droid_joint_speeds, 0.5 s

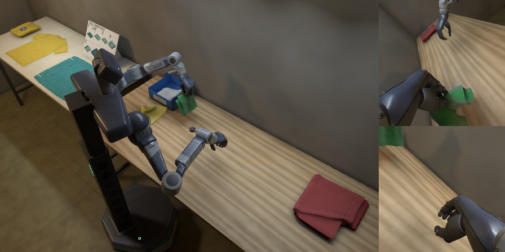R joints 85 72 -89 109 71 -56 3, 466 -309 938, 5 2 -100, 94 34 5, 23, tips 15 28 124, 21 66 125, 4 66 126, -13 66 122, -27 68 110. L joints 30 77 -61 81 86 -88 -29, 519 81 1032, -3 10 -99, -26 96 11, 4, tips 14 -33 125, 22 -51 126, 2 -52 126, -13 -49 123, -28 -49 109. Torso joints 575. Base. Camera -253 -1320 2305, 35 63 -69, 84 -53 -6

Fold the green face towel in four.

[0.00, 0.00, 0.00, 0.00, 0.00, 0.00, 0.00, 0.76, 0.000, 0.000, 0.000, 0.000, 0.000, 0.000, 0.000, 0.000, 0.000, 0.000, 0.000, 0.000, 0.000, 0.000, 0.000, 0.15, 0.11, 0.05, -0.14, 0.10, -0.18, -0.22, 1.00, 0.000, 0.000, 0.000, 0.000, 0.002, -0.002, 0.000, 0.000, 0.000, 0.000, 0.000, 0.000, 0.000, 0.000, 0.000, -0.002, 0.000, 0.000, 0.000]
